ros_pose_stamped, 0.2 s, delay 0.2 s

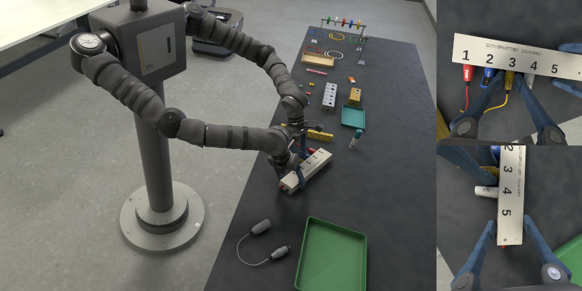R 715 84 30, 25 37 -89, 95 7 30, 65. L 680 211 24, 35 -5 -93, -13 -99 1, 22. Camera 954 -698 872, -45 59 -67, 77 64 5
right_pose: {position: {x: 0.7151, y: 0.0843, z: 0.0302}, orientation: {x: -0.640, y: -0.732, z: -0.229, w: 0.030}}
right_gripper: {position: 0.0652}
left_pose: {position: {x: 0.6804, y: 0.2107, z: 0.0244}, orientation: {x: 0.982, y: -0.063, z: 0.180, w: 0.015}}
left_gripper: {position: 0.0222}

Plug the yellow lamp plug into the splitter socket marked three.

right_pose: {position: {x: 0.7066, y: 0.0850, z: 0.0173}, orientation: {x: -0.593, y: -0.775, z: -0.215, w: 0.034}}
right_gripper: {position: 0.0559}
left_pose: {position: {x: 0.6958, y: 0.2085, z: 0.0259}, orientation: {x: 0.981, y: -0.063, z: 0.185, w: 0.014}}
left_gripper: {position: 0.0003}
